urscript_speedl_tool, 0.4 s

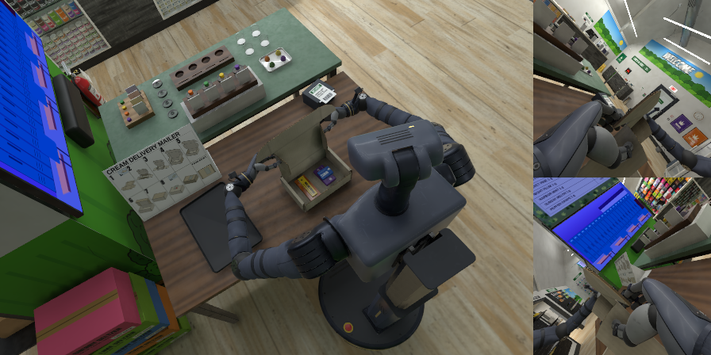R 7 1097 806, -47 4 -88, -88 -7 47, 30, tips 16 29 122, 21 71 124, 4 76 124, -12 78 122, -28 80 109. L -170 1096 687, 99 4 9, 9 6 -99, 30, tips 16 -28 123, 21 -73 125, 4 -74 124, -12 -78 122, -28 -79 109. Base. Camera 2111, -17 86 48, 98 19 0

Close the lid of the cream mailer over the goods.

speedl(in_tool([-0.040, -0.088, 0.049, -0.02, -0.36, -0.68]), a=5) # right
rq_move(117) # right
set_thumb([-0.006, -0.077, 0.015]) # right
set_index([0.000, 0.032, 0.006]) # right
set_middle([0.000, 0.009, 0.006]) # right
set_ring([0.000, 0.000, 0.000]) # right
set_little([0.000, 0.000, 0.000]) # right
speedl(in_tool([-0.038, 0.088, 0.048, 0.02, -0.36, 0.68]), a=5) # left
rq_move(119) # left
set_thumb([-0.001, 0.015, -0.001]) # left
set_index([0.000, -0.003, -0.001]) # left
set_middle([0.000, 0.000, 0.000]) # left
set_ring([0.000, 0.000, 0.000]) # left
set_little([0.000, 0.000, 0.000]) # left
set_base([0.000, 0.000, 0.000])
